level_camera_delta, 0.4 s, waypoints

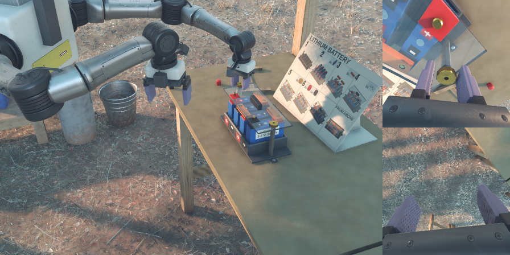R -77 625 1019, 7 100 4, 95 -5 -31, 94. L 167 847 1459, 0 100 0, -78 0 63, 38. Base. Camera 1843, -2 58 81, 100 3 0

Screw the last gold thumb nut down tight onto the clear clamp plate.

R500500500 L500500501499387501500 B500500500
